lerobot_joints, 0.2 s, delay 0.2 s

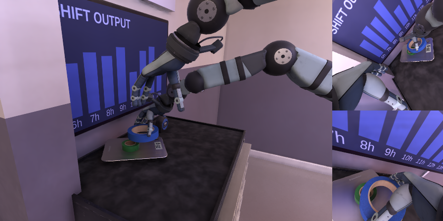R joints 121 -6 14 58 19 -19 38, 733 -108 81, 23 35 -91, 83 -56 -1, 81, tips 13 -20 98, 18 95 101, 3 96 102, -11 94 100. L joints 149 10 52 85 58 -24 -15, 556 77 245, 0 0 -100, -100 0 0, 81, tips 13 10 103, 18 -89 104, 3 -89 105, -11 -90 102. Torso joints 745. Camera 352 440 357, 44 -85 -29, -88 -47 2
{"right_j1.pos": 121.5, "right_j2.pos": -6.1, "right_j3.pos": 13.7, "right_j4.pos": 58.4, "right_j5.pos": 19.0, "right_j6.pos": -18.7, "right_j7.pos": 38.2, "right_grip.pos": 100, "right_thumb_x.pos": 12.8, "right_thumb_y.pos": -20.3, "right_thumb_z.pos": 98.4, "right_index_x.pos": 17.9, "right_index_y.pos": 95.0, "right_index_z.pos": 101.3, "right_middle_x.pos": 3.4, "right_middle_y.pos": 96.0, "right_middle_z.pos": 102.0, "right_ring_x.pos": -10.6, "right_ring_y.pos": 94.1, "right_ring_z.pos": 99.9, "left_j1.pos": 149.2, "left_j2.pos": 10.2, "left_j3.pos": 52.0, "left_j4.pos": 85.2, "left_j5.pos": 57.9, "left_j6.pos": -24.3, "left_j7.pos": -15.4, "left_grip.pos": 100, "left_thumb_x.pos": 12.6, "left_thumb_y.pos": 10.3, "left_thumb_z.pos": 103.3, "left_index_x.pos": 17.8, "left_index_y.pos": -89.0, "left_index_z.pos": 104.3, "left_middle_x.pos": 3.4, "left_middle_y.pos": -89.5, "left_middle_z.pos": 105.3, "left_ring_x.pos": -10.6, "left_ring_y.pos": -90.1, "left_ring_z.pos": 102.1, "t1.pos": 745.2}

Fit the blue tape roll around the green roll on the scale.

{"right_j1.pos": 109.7, "right_j2.pos": -13.3, "right_j3.pos": 10.2, "right_j4.pos": 35.9, "right_j5.pos": 21.4, "right_j6.pos": -28.8, "right_j7.pos": 38.4, "right_grip.pos": 100, "right_thumb_x.pos": 11.2, "right_thumb_y.pos": -6.3, "right_thumb_z.pos": 103.4, "right_index_x.pos": 17.2, "right_index_y.pos": 85.7, "right_index_z.pos": 104.4, "right_middle_x.pos": 3.4, "right_middle_y.pos": 89.2, "right_middle_z.pos": 103.8, "right_ring_x.pos": -9.6, "right_ring_y.pos": 90.4, "right_ring_z.pos": 101.0, "left_j1.pos": 149.3, "left_j2.pos": 10.3, "left_j3.pos": 52.1, "left_j4.pos": 85.4, "left_j5.pos": 57.9, "left_j6.pos": -24.3, "left_j7.pos": -15.3, "left_grip.pos": 100, "left_thumb_x.pos": 12.6, "left_thumb_y.pos": 10.3, "left_thumb_z.pos": 103.3, "left_index_x.pos": 17.8, "left_index_y.pos": -89.0, "left_index_z.pos": 104.3, "left_middle_x.pos": 3.4, "left_middle_y.pos": -89.5, "left_middle_z.pos": 105.3, "left_ring_x.pos": -10.6, "left_ring_y.pos": -90.1, "left_ring_z.pos": 102.1, "t1.pos": 745.3}
